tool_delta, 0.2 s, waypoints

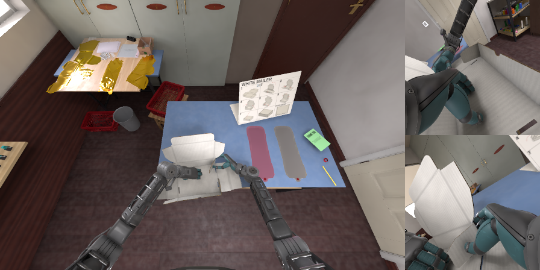R 70 816 213, -95 30 -12, -13 0 99, 33, tips 15 23 124, 21 72 125, 4 70 126, -12 71 122. L -65 842 129, -1 100 2, -100 -1 -6, 56, tips 15 -11 125, 21 -82 125, 4 -82 125, -13 -83 122. Base. Head 0 64. Camera 1639, 0 90 44, 100 0 0

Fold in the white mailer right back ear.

R501501506499498501495t500499500i500497500m500494500r500495500 L508505517494501501502t500500500i501495501m500500501r500500500 B500500500 E499500
